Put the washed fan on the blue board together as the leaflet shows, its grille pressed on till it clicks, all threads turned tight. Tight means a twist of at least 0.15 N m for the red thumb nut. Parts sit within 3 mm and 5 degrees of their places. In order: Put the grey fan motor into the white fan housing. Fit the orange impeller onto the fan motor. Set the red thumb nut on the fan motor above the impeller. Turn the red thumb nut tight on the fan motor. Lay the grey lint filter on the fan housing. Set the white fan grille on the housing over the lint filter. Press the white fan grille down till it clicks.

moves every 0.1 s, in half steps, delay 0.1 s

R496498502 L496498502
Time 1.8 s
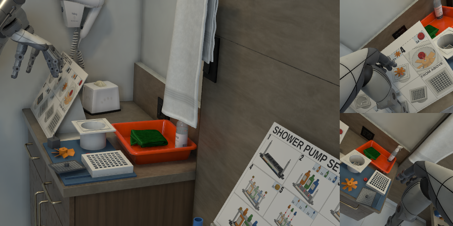C519 R399614667500600500593500536104t509490633i525612635m507613635r489613631e361597579 L381642782500600500407500464104t509510633i525388635m506387635r489387631e304655799

B501497500
B502488500
L500498498 B503476500
R502500492 B505464500
B507454499
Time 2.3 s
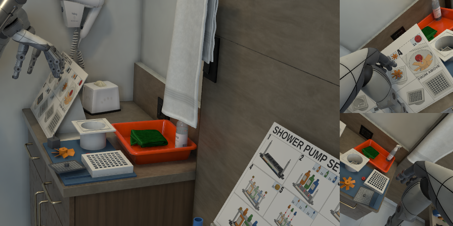C519 R401613662500600500593500536104t509490633i525612635m507613635r489613631e363597575 L384642777500600499407500464104t509510633i525388635m506387635r489387631e306655794

B508446499
B509441499
B510439500
B510439499
B509440499
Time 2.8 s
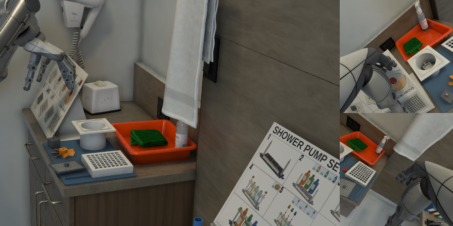C519 R417614634500600500593500536104t509490633i525612635m507613635r489613631e377597549 L400641749500600500407500464104t509510633i525388635m506387635r489387631e321655769

B508444499
B507452500
B506461500
B504472499
B503483499
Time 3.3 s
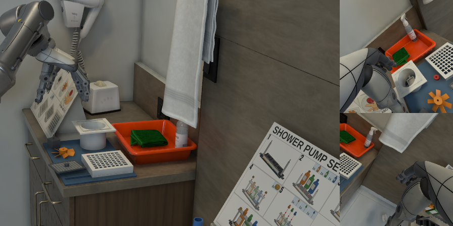C519 R430614610499600501593500536104t509490633i525612635m507613635r489613631e391597525 L414641726500600500407500464104t509510633i525388635m506387635r489387631e335655745

hold
hold
hold
hold
hold
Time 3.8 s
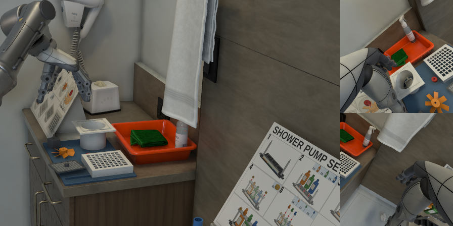C519 R431613609500600500593500536104t509490633i525612635m507613635r489613631e393597521 L415642724500600499407500464104t509510633i525388635m506387635r489387631e337655741

hold
hold
hold
hold
Li499500500m500504500
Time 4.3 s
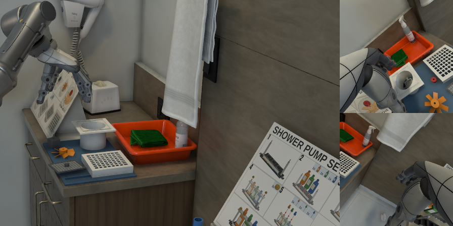C519 R432614609500600500593500536104t509490633i525612635m507613635r489613631e393597521 L415641724500600500407500464104t509510633i525388635m506387635r489387631e338655741

Li497500500m499525496r499517501
Li494500500m499554477r499546491
Li493500500m500557458r500567460
Lm501537454r501551443
Lm501514471r502523451
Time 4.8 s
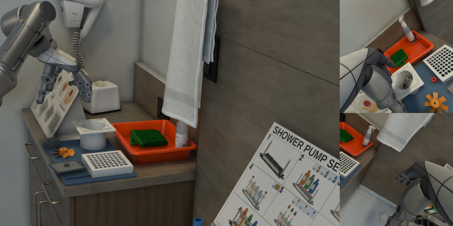C519 R432614608500600500593500536104t509490633i525612635m507613635r489613631e393597521 L415641724500600500407500464077t509510633i518388634m505446604r488447609e338655741

Lm501504488
Lm500501493
Lt500497501i499501501r500500498
L492512504500502498500t501494501i499505501e483504515
L483532509500506498500t501491501i499508501e460510536
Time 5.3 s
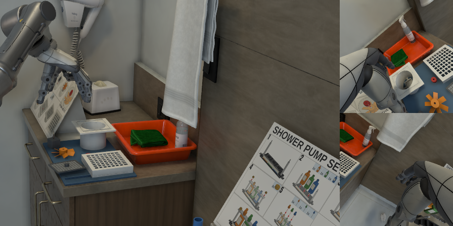C519 R432614608500600500593500536104t509490633i525612635m507613635r489613631e393597521 L415642724500600500407500465071t509509633i517390635m506453581r489457572e338655741

R496498502 L473554515500508496500t502489500i500510500e435512556
L465570518500512494500t501491500i500510500e419526551
L459584520500514494500t501491500i500510500e410542533
L459588520500514494500t501491500i500510500
L461584518500512494500t502490500i500511500
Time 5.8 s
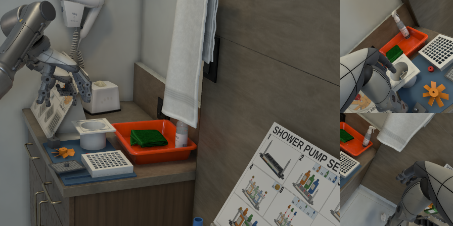C519 R431614609500600500593500536104t509490633i525612635m507613635r489613631e393597521 L407662728505600501403505475047t511493634i516407636m506453580r489457571e315664752

L463578516502512496500t501491500i500510500
L471564514502510496500t502491500i500510500
L479546511500508496500t501491500i500510500
L486524507t501492500i500511500
Lt501493500i500512500
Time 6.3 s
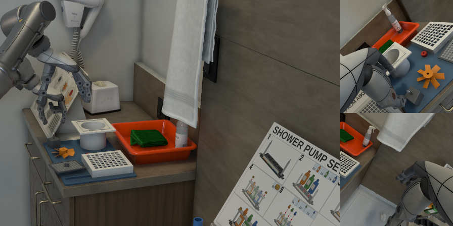C519 R431614609500600500593500536104t509490633i525612635m507613635r489613631e393597521 L400676731508600501402508483027t514480634i516421636m506453580r489457571e300671753

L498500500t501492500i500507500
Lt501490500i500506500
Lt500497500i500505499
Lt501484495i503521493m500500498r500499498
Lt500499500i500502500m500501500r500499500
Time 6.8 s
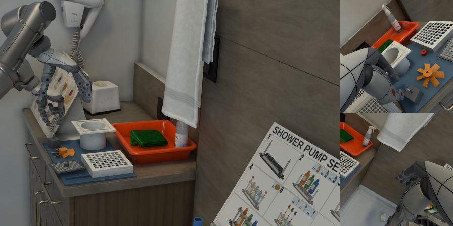C519 R432614609500600500593500536104t509490633i525612635m507613635r489613631e393597521 L400677732508600501402508483011t515470634i517433635m506453580r489457571e299671753

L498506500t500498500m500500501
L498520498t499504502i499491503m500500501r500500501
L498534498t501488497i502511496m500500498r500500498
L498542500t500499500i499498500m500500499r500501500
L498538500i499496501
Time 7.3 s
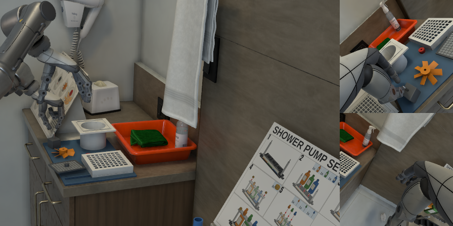C519 R432614609500600500593500536104t509490633i525612635m507613635r489613631e393597521 L400683731508600501402508483000t517460632i518443633m507453579r489456570e296674751

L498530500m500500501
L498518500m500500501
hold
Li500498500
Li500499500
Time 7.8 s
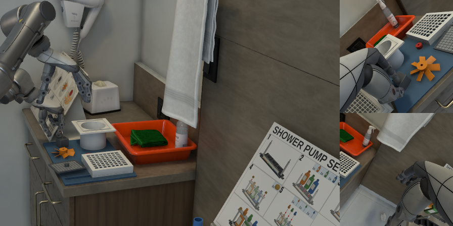C519 R431614609500600500593500536104t509490633i525612635m507613635r489613631e393597521 L400688731508600501402508483005t516465634i517435635m507453580r489457571e294676750

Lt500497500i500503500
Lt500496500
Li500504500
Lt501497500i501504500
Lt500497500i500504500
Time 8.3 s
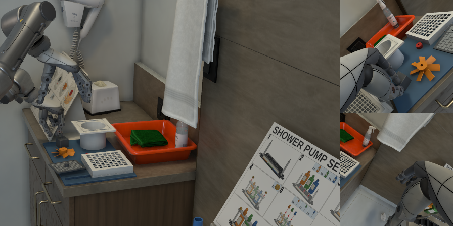C519 R432614609500600500593500536104t509490633i525612635m507613635r489613631e393597521 L400688731508600501402508483000t517462634i517439635m507453580r489457571e294676750

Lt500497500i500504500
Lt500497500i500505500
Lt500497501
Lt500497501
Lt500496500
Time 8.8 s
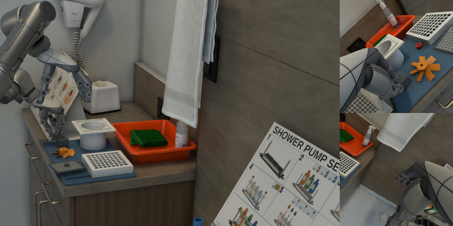C519 R432614609500600500593500536104t509490633i525612635m507613635r489613631e393597521 L400688731508600501402508483000t517458635i518444636m507453580r489457571e294676750

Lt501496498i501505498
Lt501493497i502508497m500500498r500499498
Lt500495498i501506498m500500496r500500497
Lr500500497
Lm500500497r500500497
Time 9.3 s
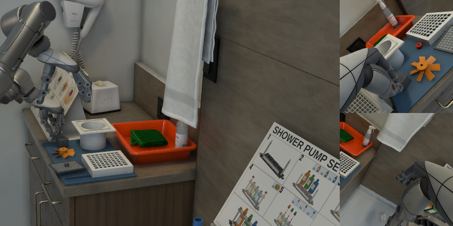C519 R432614609500600500593500536104t509490633i525612635m507613635r489613631e393597521 L400688731508600501402508483000t517457634i518444636m507453578r489457569e294676750

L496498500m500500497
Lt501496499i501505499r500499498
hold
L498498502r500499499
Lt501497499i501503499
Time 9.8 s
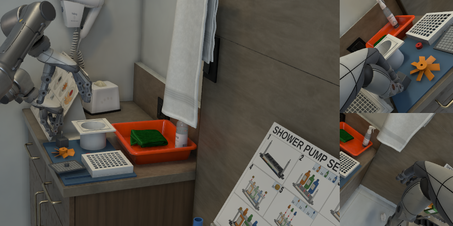C519 R432614609500600500593500536104t509490633i525612635m507613635r489613631e393597521 L400688731508600501402508483000t517458635i518446635m507453574r489456566e294676750

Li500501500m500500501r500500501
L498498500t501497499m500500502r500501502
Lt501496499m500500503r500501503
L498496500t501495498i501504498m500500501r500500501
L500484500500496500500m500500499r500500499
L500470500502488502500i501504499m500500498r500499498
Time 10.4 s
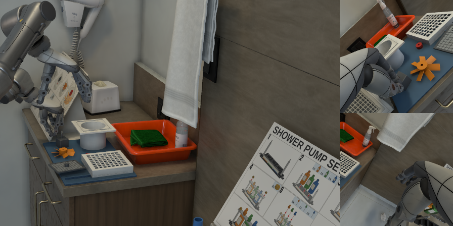C519 R432614609500600500593500536104t509490633i525612635m507613635r489613631e393597521 L400687731508600501402508482000t517457634i518445635m507453576r489456568e295675750

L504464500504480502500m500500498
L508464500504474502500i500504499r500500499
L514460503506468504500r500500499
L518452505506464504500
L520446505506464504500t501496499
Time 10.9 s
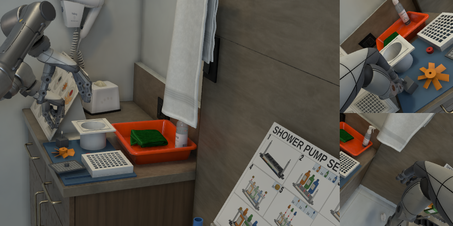C519 R432614609500600500593500536104t509490633i525612635m507613635r489613631e393597521 L402679732505600505407507464000t517458634i518445635m507453574r489456566e304674747

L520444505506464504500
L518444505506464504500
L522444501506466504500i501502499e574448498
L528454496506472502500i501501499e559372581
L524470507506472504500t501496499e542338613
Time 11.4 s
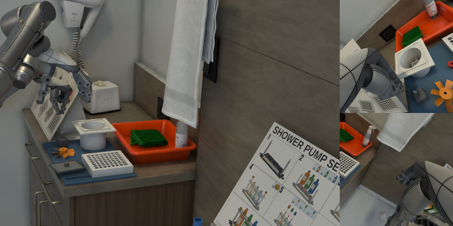C519 R432614608500600500593500536104t509490633i525612635m507613635r489613631e393597521 L408665732499599510423506436000t517458634i519446635m507453574r489455565e324666743

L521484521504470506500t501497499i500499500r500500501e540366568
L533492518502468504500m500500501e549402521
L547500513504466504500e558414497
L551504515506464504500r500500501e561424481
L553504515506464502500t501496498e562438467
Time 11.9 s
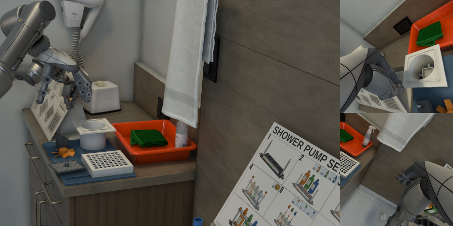C519 R431614609500600500593500536104t509490633i525612635m507613635r489613631e393597521 L417661735491599514444507417000t517459634i519447635m507453575r489455566e337634758

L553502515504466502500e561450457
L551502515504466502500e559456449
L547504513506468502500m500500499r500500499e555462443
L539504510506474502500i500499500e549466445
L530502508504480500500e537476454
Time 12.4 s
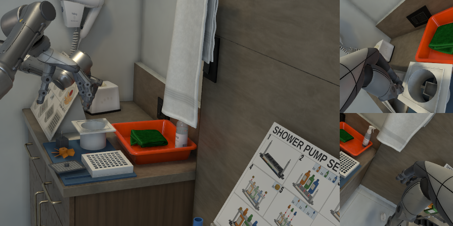C519 R432614609500600500593500536104t509490633i525612635m507613635r489613631e393597521 L431663739482597515474510404000t517459634i519447635m507453575r489455567e352620746

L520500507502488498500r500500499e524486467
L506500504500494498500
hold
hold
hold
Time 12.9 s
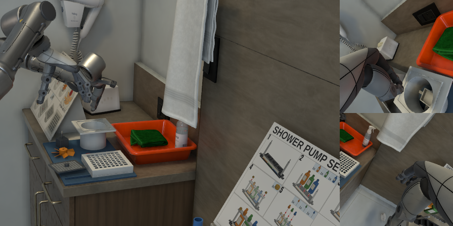C519 R432614609500600500593500536104t509490633i525612635m507613635r489613631e393597521 L436663740480597514484511402000t517459634i519447635m507453574r489455565e358616740

L478508495500498496500t501497499i500498500e491498514
L453518489498494492500t500501499i500493501m500500502r500501502e476498537
L427528486497492486500t499507500i499486502m500500505r500501505e461494558
L411534481495490482500t498510500i498480502m500500506r500501506e452486565
L403538479493488482500t498508501i497484501e455478560
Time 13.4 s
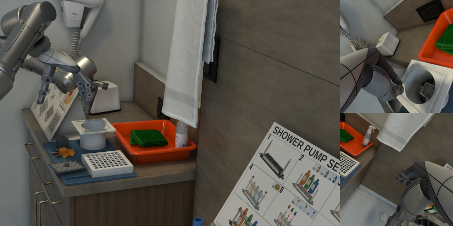C519 R432614608499600501593500536104t509490633i525612635m507613635r489613631e393597521 L428667738486598513488512401000t517461633i519444636m507453576r489456567e352615748

L407538479493486484500t499503500i498493498e461470548
L425532484495488488500i499500498e470472534
L447520489496492492500t500498500e483480519
L472510494e494490508
Le502494500
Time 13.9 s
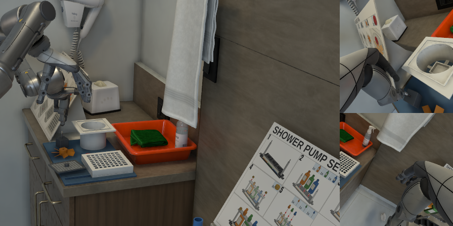C519 R431614608500600500593500536104t509490633i525612635m507613635r489613631e393597520 L408676733500600509499509400010t516468634i517431635m507453580r489457572e342609760

L496500500
Lt500499500
L498500500
L498512500498500500500e506494494
L498526500e511492491
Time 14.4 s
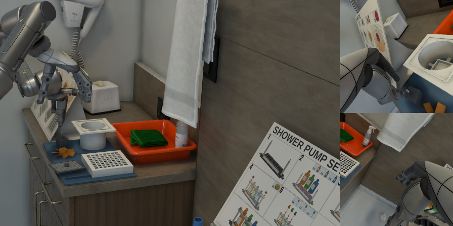C519 R432614609500600500593500536104t509490633i525612635m507613635r489613631e393597521 L407677733500600508500508400008t516467634i517432635m507453580r489457572e342608760

L498536500e511500491
L498540500
L498534500
L496524502
L496512502t500499500
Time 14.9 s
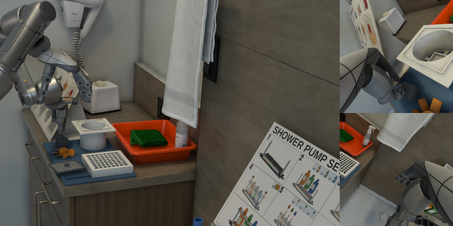C519 R432614608500600500593500536104t509490633i525612635m507613635r489613631e393598521 L407686733500600508500508400008t516466634i517432635m507453580r489457572e344610759

hold
L498500500
hold
Lt501497500i500502500
hold
Li500502500
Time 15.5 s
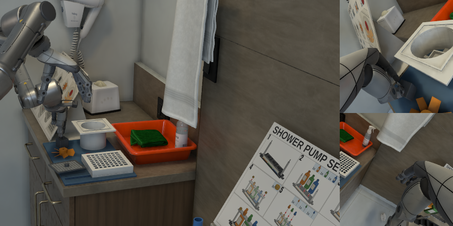C519 R432614608500600500593500536104t509490633i525612635m507613635r489613631e393598521 L407688733500600508500508400006t516464634i517432635m507453580r489457572e344611759

Lt500497500i500503500
hold
Lt500497500i500503500
Lt500497500i500503500
Lt500502500
Li501503500
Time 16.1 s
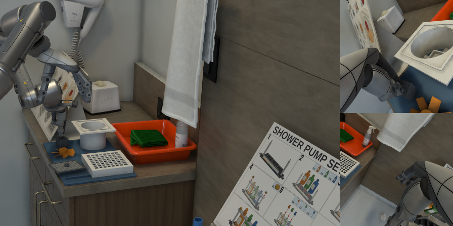C519 R432614608500600500593500536104t509490633i525612635m507613635r489613631e393598521 L407688733500600508500508400000t517461634i517437636m507453580r489457572e344611759

Li501503500
hold
Li500503500
Li500504500
Lt500499500i500502500
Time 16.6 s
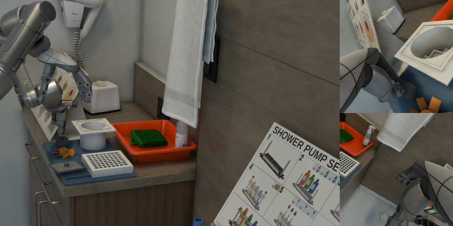C519 R432614609500600500593500536104t509490633i525612635m507613635r489613631e393598521 L407688733500600508500508400000t516463634i518440636m507453580r489457572e344611759

Lt501495499i501504498m500500499r500500499
Lt502490497i502508496m500500496r500500497
Lt502489497i502510496
Lt500490497m500500497r500500497
Lt501491497m500500497r500500497
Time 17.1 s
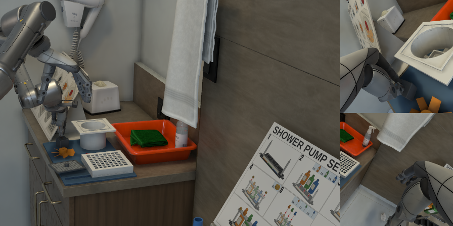C519 R432614609500600500593500536104t509490633i525612635m507613635r489613631e393598521 L407688733500600508500508400000t517460633i519443635m507453577r489457569e344611759

Lt501492497i501510496m500500497r500500497
Lt501492497m500500497r500500497
Lt501492497m500500497r500499497
L498496500t501493498i501508497m500500497r500499497
L498482500500502502500t500496499i500504499m500500497r500499497
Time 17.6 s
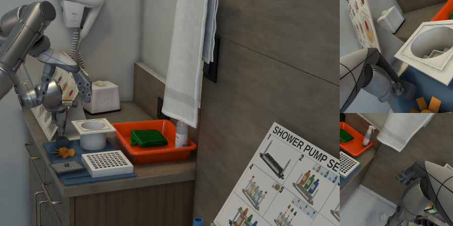C519 R432614609500600500593500536104t509490633i525612635m507613635r489613631e393598521 L407688733500600508500508400000t517460633i518443635m507452573r489456565e344611759

L498464500502504504500t500497499i500503499r500499498
L498442500502508506500i500503499r500499500e502454502
L500424500502510508500t500496499m500500501e508420496
L500410500501512510500t501494499i501505499e508394492
L504408502501514510500t501493498i501506498m500499500e507390486
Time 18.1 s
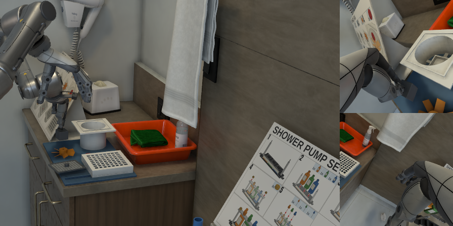C519 R432614609499600500593500536104t509490633i525612635m507613635r489613631e393597520 L407677733496600509494508401000t517461634i518443635m507452570r489455563e344601759

L526424507501514510500t500492498i501508497m500499498r500499499e513414475
L553448515501514512500t500491497i501509496r500499498e524452465
L575478520501514512500t501490497i502509496m500500498e534492460
L587498523503514510500t501490497e543518454
L583508525504514508500t501490497e545528452
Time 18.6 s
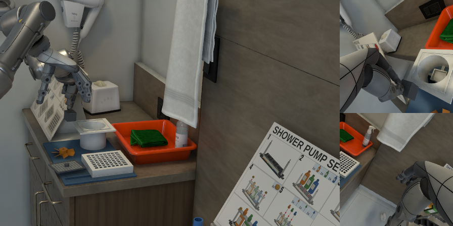C519 R432614608500600500593500536104t509490633i525612635m507613635r489613631e393597521 L418661735487599511480508402000t517460634i518444635m507451569r489454561e349583752

L573510522502512506500t500490497i501509497m500500499r500500499e541530454
L555508515502510504500e532524460
L537506510502508502500
L520502507
Lt501490497i502510496
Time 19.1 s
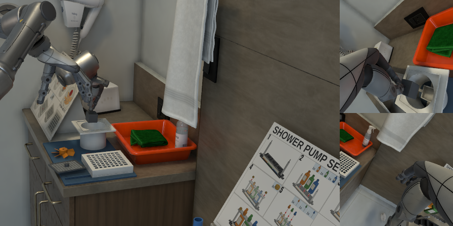C519 R432614608500600500593500536104t509490633i525612635m507613635r489613631e393597521 L436663740481597514470508405000t517460634i518443635m507451568r489454560e358588742

Lt501490497
Lt501490497
L496500500t500490497
L496512500502504502500t500490497
L494526500502508504500t500490497
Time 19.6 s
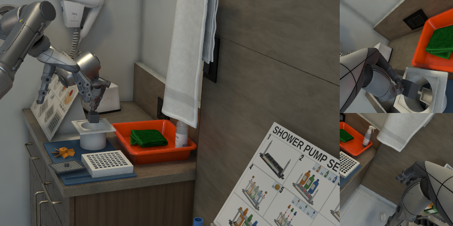C519 R432614608500600500593500536104t509490633i525612635m507613635r489613631e393597520 L436664740481597515470509405000t517460634i518443635m507451568r489454560e358588742

L494540500502508504500t500490497
L496548500t500490497
L498548500t500490497
L496544500t500490497
L496534500t500490497
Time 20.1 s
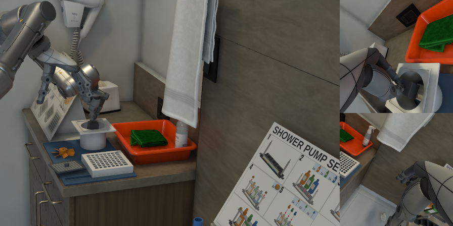C519 R432614608500600500593500536104t509490633i525612635m507613635r489613631e393597521 L436675740479596517465509407000t517460634i518443635m507451568r489454560e359595741

L498524502t500490497e507516488
L498514502t500490497
L496508500t500490497
L496506500t500490497
L498504500t500490497
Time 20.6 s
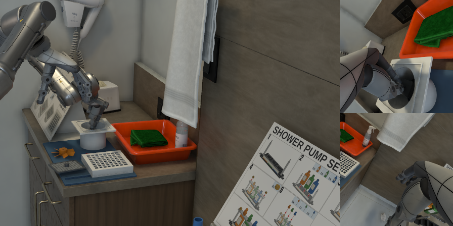C519 R432614608500600500593500536104t509490633i525612635m507613635r489613631e393597521 L436681740479596517465509407000t517460634i518443635m507451568r489454560e360599739

L502500500t500489497i501509497
L506500498t500489497
L508500496t500490496
L506500496500500498500t500491496i502511496
L500500500496500492500t500491497
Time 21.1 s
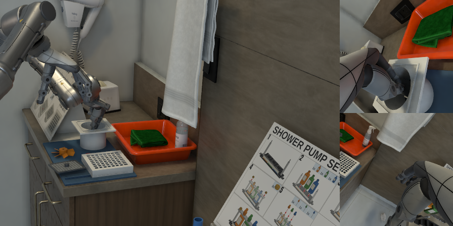C519 R432614608500600500593500536104t509490633i525612635m507613635r489613631e393597521 L438683739480596517465509407000t517459634i518443635m507451568r489454560e361601737

L492504504495500486500t500490497
L482508507491500479500t500490497
L480510507487500475500t500490496
L479510509487500477500t500490496
L484508505491500481500t500490496
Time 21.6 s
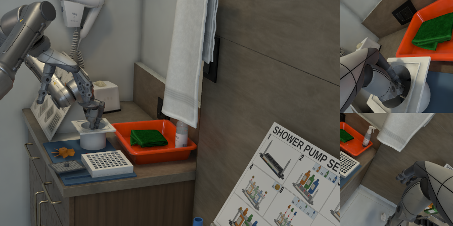C519 R432614609500600500593500536104t509490633i525612635m507613635r489613631e393597521 L436685740493599511466508406000t517460634i518443635m507451568r489454560e355601746

L490504501495500490500t500490497
Lt500490497
Lt500490497
Lt500490497
Lt500492498i501507497
